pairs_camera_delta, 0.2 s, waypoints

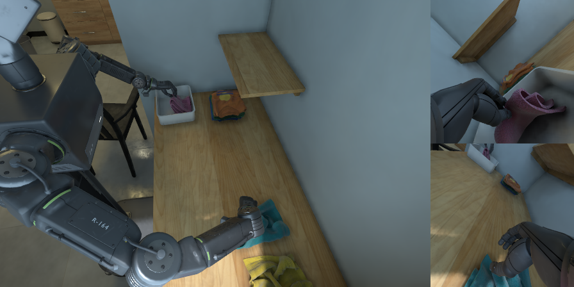R 101 260 807, -2 62 78, 15 -77 62, 34, tips 13 16 104, 18 63 105, 3 63 105, -10 63 102, -23 64 92. L -233 -270 1191, 41 50 76, -89 41 21, 2, tips 14 -31 104, 19 -46 107, 5 -44 106, -11 -38 102, -23 -40 92. Base. Camera 864, 2 -62 -78

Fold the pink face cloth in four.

R: position x=+0 y=+0 z=+0 rotation rx=+0.1 ry=+0.0 rz=+0.0 grip=-1 thumb thumb_x=+0 thumb_y=+1 thumb_z=+0 index index_x=+0 index_y=-1 index_z=+0 middle middle_x=+0 middle_y=+0 middle_z=-1 ring ring_x=+0 ring_y=+0 ring_z=+0 little little_x=+0 little_y=+0 little_z=+0 | L: position x=+1 y=-1 z=+0 rotation rx=+0.2 ry=+0.2 rz=-0.1 grip=-2 thumb thumb_x=+4 thumb_y=-35 thumb_z=-19 index index_x=-3 index_y=+24 index_z=-12 middle middle_x=+0 middle_y=+11 middle_z=-6 ring ring_x=+1 ring_y=+0 ring_z=+0 | base forward=+0 left=+0 turn_left=+0.0
